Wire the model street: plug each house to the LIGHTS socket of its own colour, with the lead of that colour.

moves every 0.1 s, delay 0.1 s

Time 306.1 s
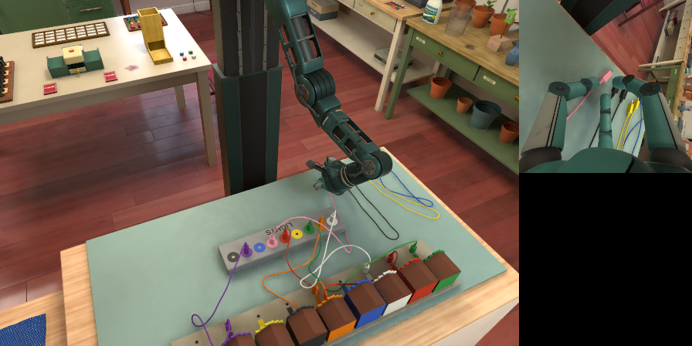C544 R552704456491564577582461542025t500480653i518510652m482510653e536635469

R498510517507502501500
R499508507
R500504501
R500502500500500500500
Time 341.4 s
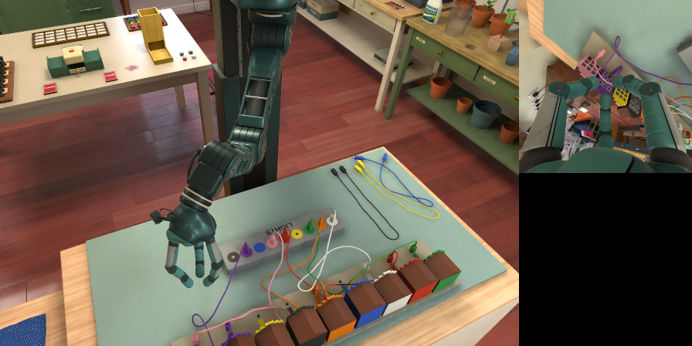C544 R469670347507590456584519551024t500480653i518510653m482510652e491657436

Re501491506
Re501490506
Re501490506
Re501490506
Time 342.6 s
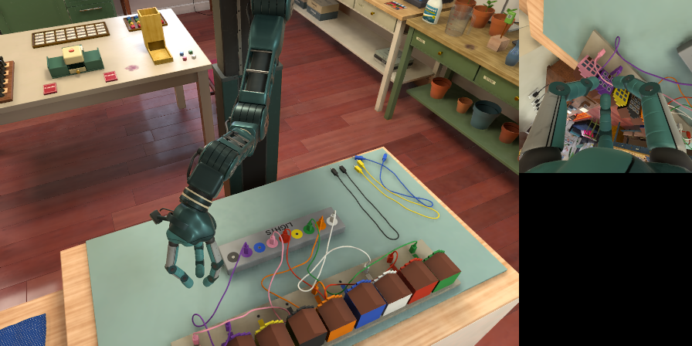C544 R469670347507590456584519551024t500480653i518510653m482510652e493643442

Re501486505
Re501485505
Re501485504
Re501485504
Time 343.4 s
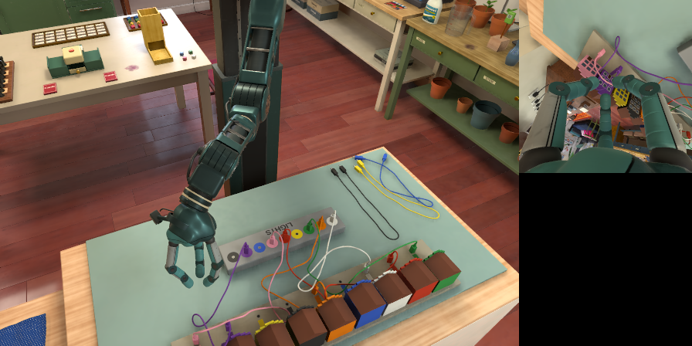C544 R469670346507590456584519551024t500480653i518510653m482510652e493630445

Re500493501
hold
Re500497501
hold
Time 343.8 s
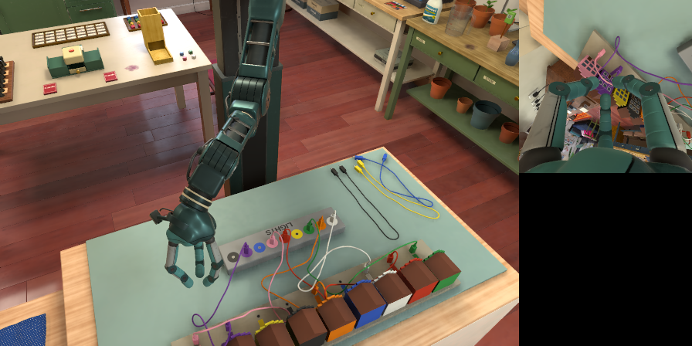C544 R469670346507590456584519551024t500480653i518510653m482510652e493627445

hold
hold
R501499501
R505499507501499500500
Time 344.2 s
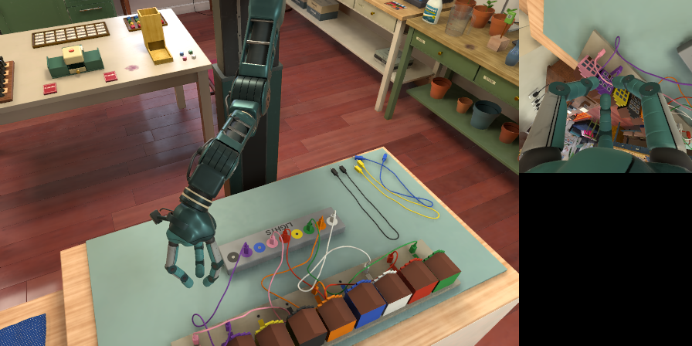C544 R469670347507590456584519551024t500480653i518510653m482510652e493626445

R511500515502498500500
R519500526505496501500
R525500535509495502500
R529500541511494503500
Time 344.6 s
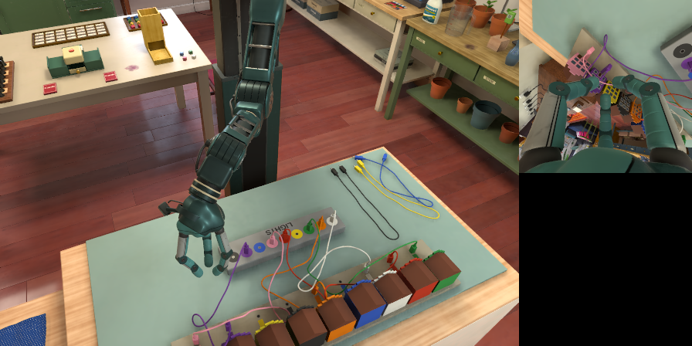C544 R474670355507592461581517555024t500480653i518510653m482510652e496632450

R531500543512493503500
R532501544513493503500
R532501544513494503500
R533501544513494504500
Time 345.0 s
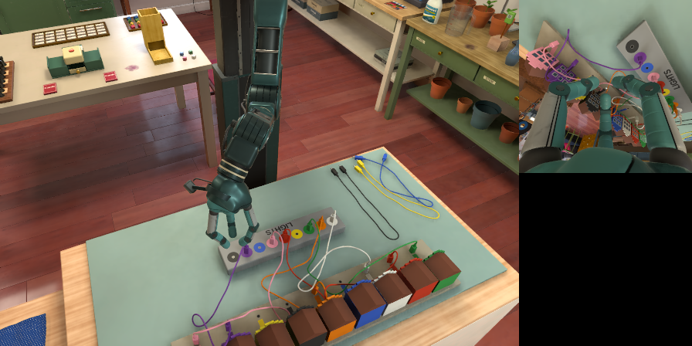C544 R487670373505597477575511565024t500480653i518510653m482510652e502640458

R533501544513493504500
R533501544513493504500
R533502544513494504500
R534503543513494504500
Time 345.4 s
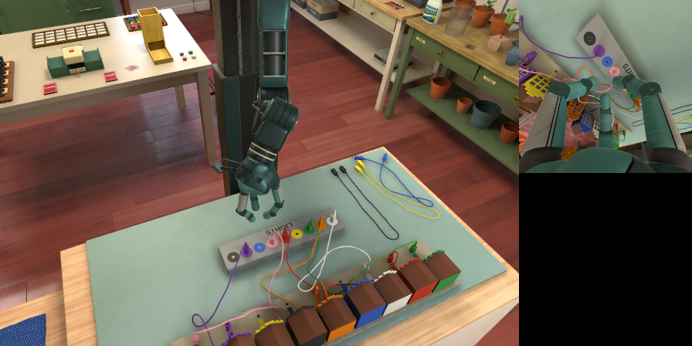C544 R500671393500600494568504573024t500480653i518510653m482510652e508645466

R536505542513494504500
R538508539513494504500
R539511537513494504500
R541515534512494504500
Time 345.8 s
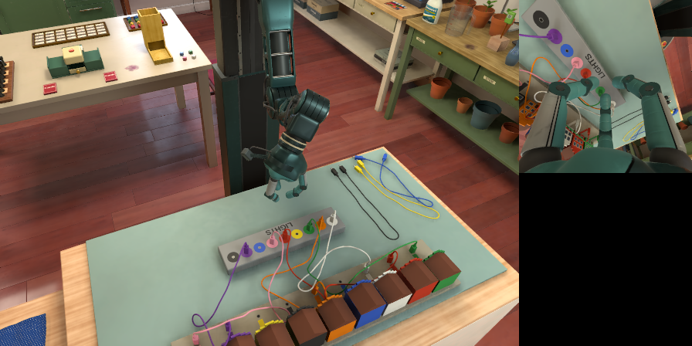C544 R515674410494599512562495578024t500480653i518510653m482510652e515648472

R543518531512494504500
R543519528512494504500
R544520526511494504500
R544521526511493504500
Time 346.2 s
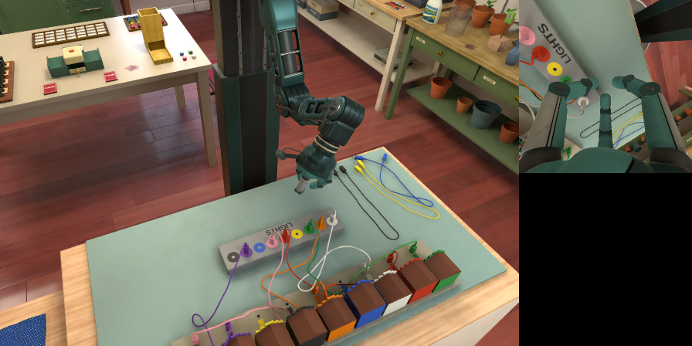C544 R532681424485595527555485582024t500480653i518510653m482510652e522649477

R544522526511494504500
R544522525511495505500
R544522526511496505500
R542522528511498505500
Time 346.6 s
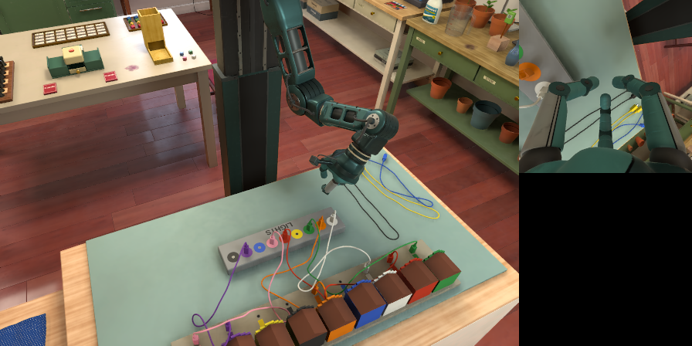C544 R551690436475588540550476583024t500480653i518510653m482510652e532647478

R539521529511501506500
R530519529511504506500
R519517528510507506500
R506515523507508504500
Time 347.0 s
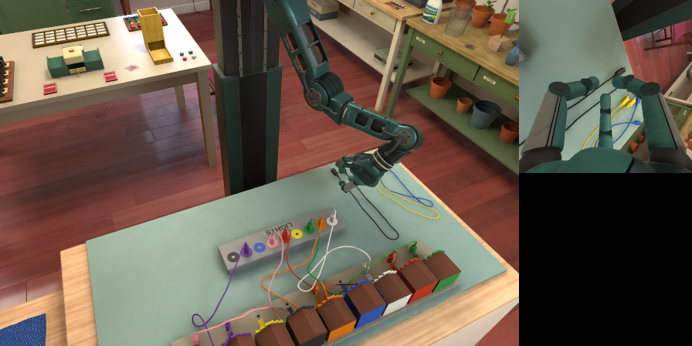C544 R565699449468578554554468577024t500480653i518510653m482510652e543641475

R498511516504507502500
R495507510502504501500
R496504506501503501500
hold
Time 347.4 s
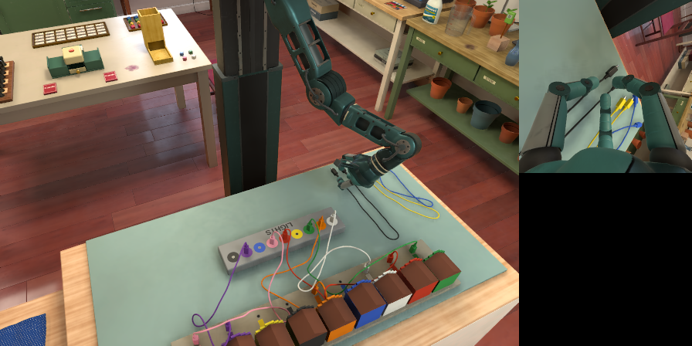C544 R565703455470573561562466571024t500480653i518510653m482510652e545640475

hold
R500500500
hold
hold
R498500503503499501500
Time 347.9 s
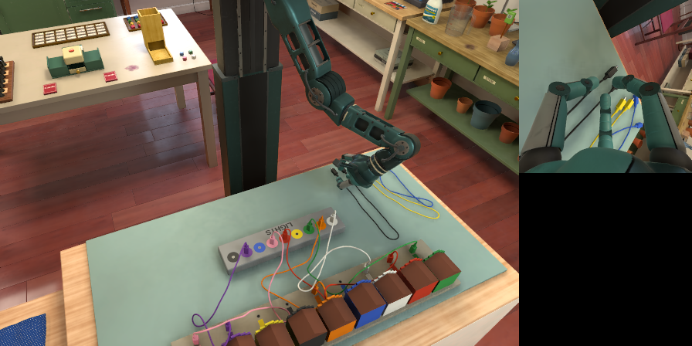C544 R565703456471573562563466570024t500480653i518510653m482510652e545640476

R496501508506499503500
R494502512510499504500
R492504516512499505500
R492509516510500504500
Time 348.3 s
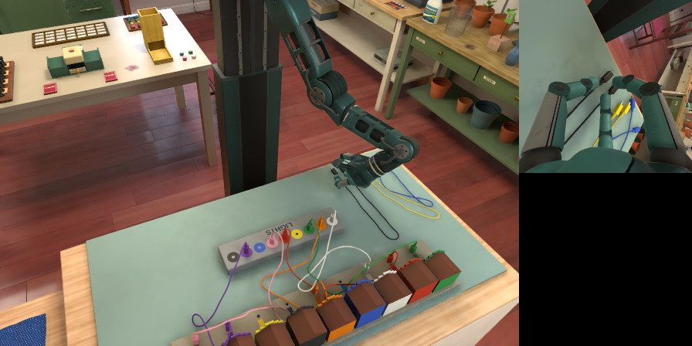C544 R563703459467567567563463568024t500480653i518510653m482510652e546639474

R493513514506502503500
R496510509503502502500
R498505503502500501500
R499503501
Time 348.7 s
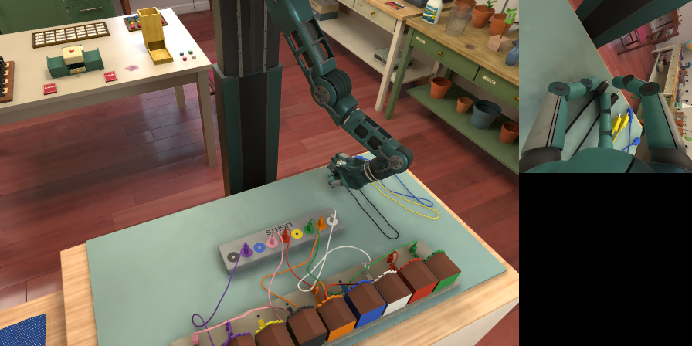C544 R560707464465558574566459563024t500480653i518510653m483510652e548637472

hold
R500502501500500500500
hold
Rt500498501m498501501
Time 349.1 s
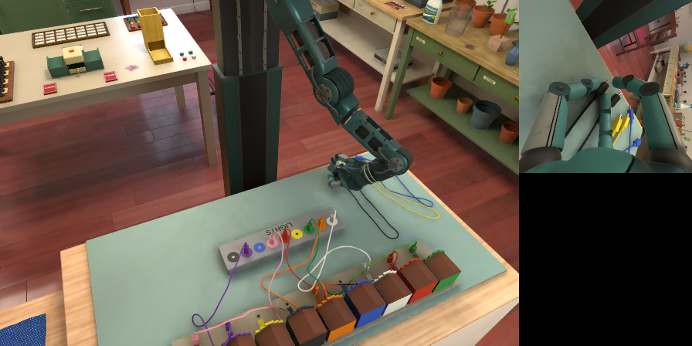C544 R560707464465556575566458563023t500481652i518510653m483510652e549635471

hold
Rt500501501i497498500m501499501
Rt500504500i495497500m504498500
Rt500505500m505497500
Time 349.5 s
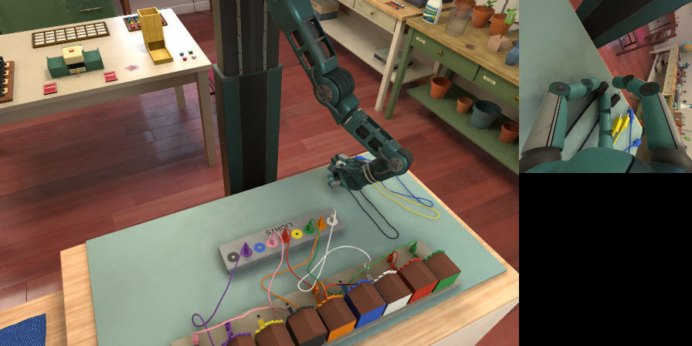C544 R560707464465556575566459562022t500481652i518510653m483510653e549635471

Rt500505500i495497500m505497500
Rt500505500i495497500m505497500
Rt500499500i495497500m500500499
Ri495497500
